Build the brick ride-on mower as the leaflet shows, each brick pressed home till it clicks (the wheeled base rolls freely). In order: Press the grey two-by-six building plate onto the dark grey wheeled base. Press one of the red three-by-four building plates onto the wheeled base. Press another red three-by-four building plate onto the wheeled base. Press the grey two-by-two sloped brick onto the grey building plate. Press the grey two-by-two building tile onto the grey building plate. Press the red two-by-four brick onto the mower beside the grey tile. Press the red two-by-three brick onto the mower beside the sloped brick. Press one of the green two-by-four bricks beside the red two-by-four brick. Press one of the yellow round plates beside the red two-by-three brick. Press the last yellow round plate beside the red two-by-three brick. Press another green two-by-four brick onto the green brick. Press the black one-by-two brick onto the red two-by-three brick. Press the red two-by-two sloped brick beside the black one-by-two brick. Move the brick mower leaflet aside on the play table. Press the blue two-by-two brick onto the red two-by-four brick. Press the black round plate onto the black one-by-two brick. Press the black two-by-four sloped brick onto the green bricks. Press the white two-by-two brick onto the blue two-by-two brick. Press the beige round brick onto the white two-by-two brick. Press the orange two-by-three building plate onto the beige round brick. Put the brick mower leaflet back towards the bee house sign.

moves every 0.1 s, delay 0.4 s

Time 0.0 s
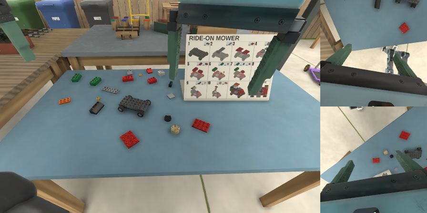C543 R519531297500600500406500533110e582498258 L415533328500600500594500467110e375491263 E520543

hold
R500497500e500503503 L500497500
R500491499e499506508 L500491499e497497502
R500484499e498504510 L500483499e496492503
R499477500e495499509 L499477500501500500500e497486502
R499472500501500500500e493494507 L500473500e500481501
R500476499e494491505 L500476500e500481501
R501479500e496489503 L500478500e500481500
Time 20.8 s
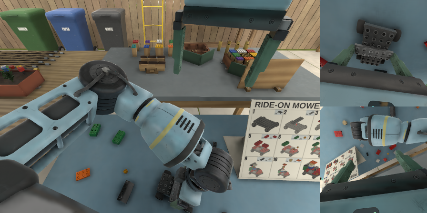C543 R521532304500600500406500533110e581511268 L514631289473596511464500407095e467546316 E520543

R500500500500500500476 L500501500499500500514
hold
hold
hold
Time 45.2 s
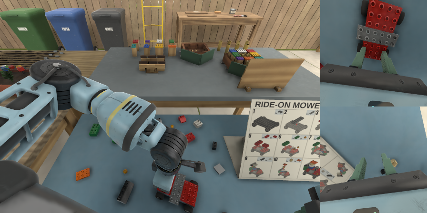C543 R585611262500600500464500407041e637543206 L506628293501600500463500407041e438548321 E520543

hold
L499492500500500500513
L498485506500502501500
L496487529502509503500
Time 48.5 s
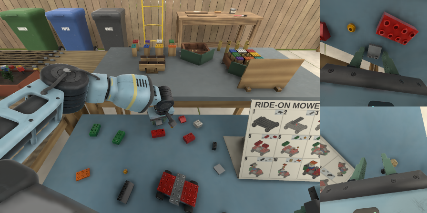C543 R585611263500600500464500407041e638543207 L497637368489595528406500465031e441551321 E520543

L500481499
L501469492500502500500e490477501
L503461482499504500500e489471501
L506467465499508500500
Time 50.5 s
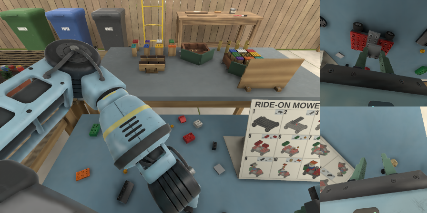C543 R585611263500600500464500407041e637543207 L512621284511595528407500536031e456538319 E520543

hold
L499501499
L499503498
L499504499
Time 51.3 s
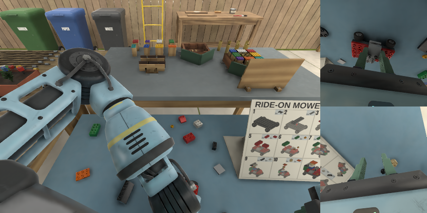C543 R585611262500600500464500407041e638543206 L512625282511596528407500537031e458541319 E520543

L500503502
hold
L501503502
L500504501
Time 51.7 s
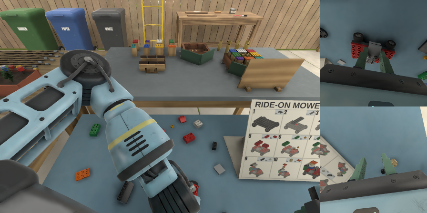C543 R585611263500600500464500407041e638543207 L512626282511595528407500537031e458542319 E520543

L499504500
L499507500
L499510500
L499512501
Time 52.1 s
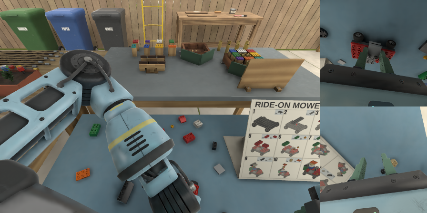C543 R585611262500600500464500407041e638543207 L512626282511595528407500537031e458542319 E520543

L499513501
L499510500
L498509500
L498506500
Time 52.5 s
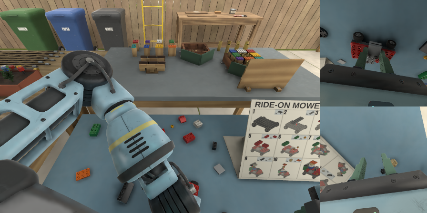C543 R585611263500600500464500407041e638543207 L512627283512595529407500537031e459543319 E520543

L498502500
hold
hold
hold
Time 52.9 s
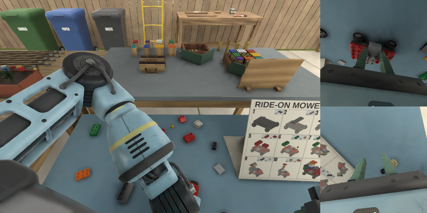C543 R585611262500600500464500407041e638543207 L512627282512595529407500537031e458543319 E520543

hold
hold
L499501499499500501523
hold
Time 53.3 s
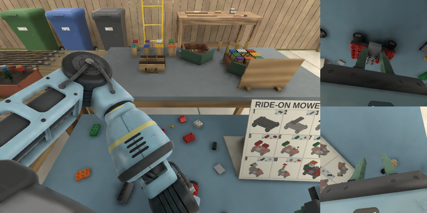C543 R585611262500600500464500407041e638543207 L512627283511595528407500537031e458543319 E520543

hold
hold
hold
hold
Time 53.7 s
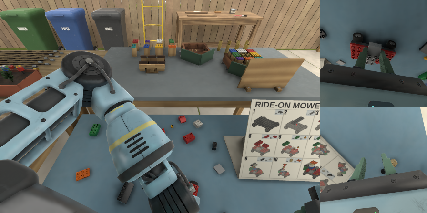C543 R585611262500600500464500407041e638543206 L512627282511595528407500537046e458543319 E520543

L500495500
L500486500
L504479503499492500500
L512477509498478500500
L520484514496465501500e511497497
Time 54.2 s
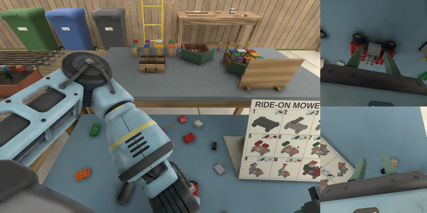C543 R585611262500600500464500407041e638543206 L512627282511596528407500537054e458542319 E520543

L525495517494457500500e516506495
L527503517494453499500
L528506517494451498500
L529506517495451497500
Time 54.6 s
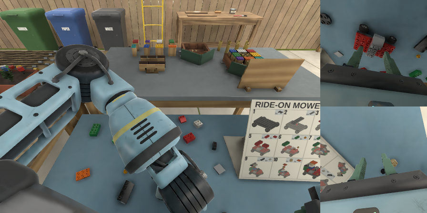C543 R585611262500600500464500407041e638543207 L518618287500597525400500499054e460539318 E520543

L530505517496451496500e514514494
L530505517496451495500e513512494
L531505518497452494500e512512494
L531505518498452494500e513512493
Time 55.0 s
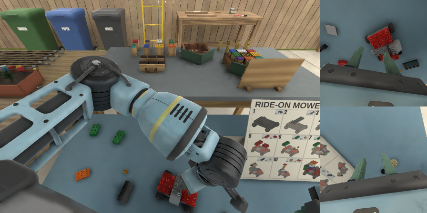C543 R585611262500600500464500407041e638543206 L530620294489599512427500432054e466546316 E520543

L532505518499451494500e514511492
L531507519501452494500e514510491
L529510518502455494500e514511491
L522514514502467495500e511511492
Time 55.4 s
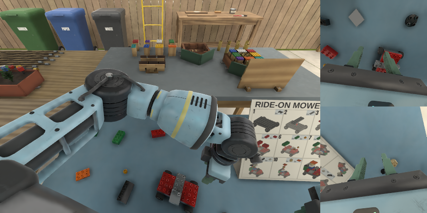C543 R585611262500600500464500407041e638543206 L544622302492600500492500400054e472551313 E520543

L511519507501483497500e508512494
L504516502501494499500
L500509500
L500502500
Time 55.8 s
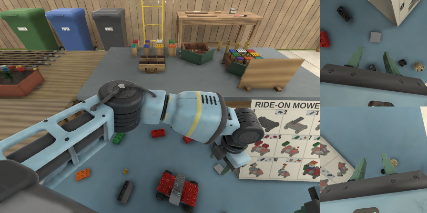C543 R585611262500600500464500407041e637543206 L554627308500600500547500412054e478556309 E520543

hold
hold
L502509499500501500500
L503517498500502500500
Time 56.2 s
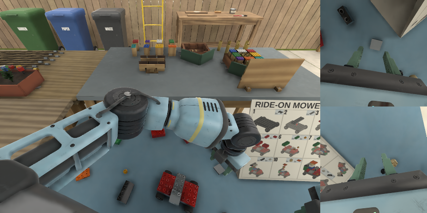C543 R585611262500600500464500407041e638543206 L555631309500600500549500413054e479559308 E520543

L502520497
L500517500
L500511500
hold
hold
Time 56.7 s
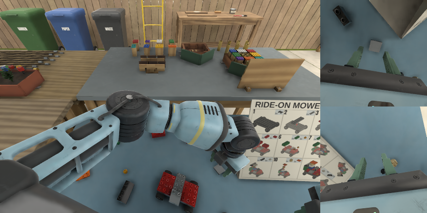C543 R585611262500600500464500407041e637543206 L556635308500600500548500412054e481562306 E520543

hold
L500500500500500500460
L500500500500500500460
L500500500500500500460
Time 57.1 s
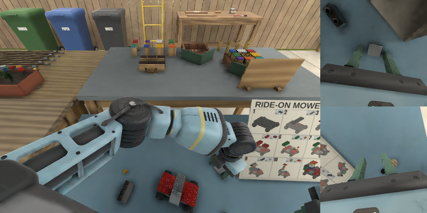C543 R585611262500600500464500407041e638543207 L556639308500600500548500412054e481564306 E520543

L500500500500500500468
hold
hold
L499495500500501500500
L499487500
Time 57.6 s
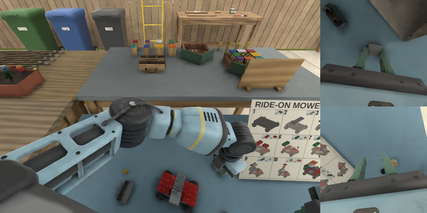C543 R585611262500600500464500407041e638543206 L556639308500600500548500412031e481564306 E520543

L494482503500510500500
L484482508500525500500e483485514
L476485510500537500500e476485517
L472489511500544500500e473488516
L471492510500547501500e472491514
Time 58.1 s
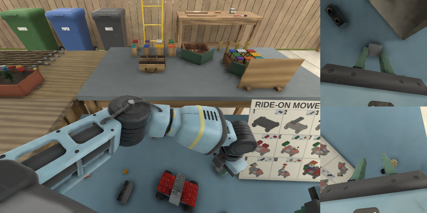C543 R585611262500600500464500407041e637543207 L555635308500600501542500409031e479561308 E520543

L472492507500548501500e472491513
L473493502500547501500e474491511
L474492499500547500500e475491509
L475492494500547500500e475490508
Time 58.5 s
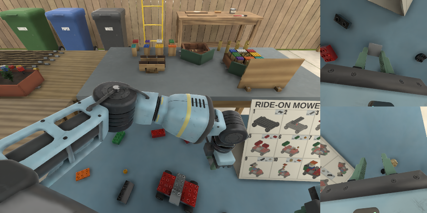C543 R585611263500600500464500407041e638543206 L545630312501600501490501401031e468556315 E520543

L476493490500548500500e478490507
L478493484500548501500
L479492479500547500500
L480494476500546500500
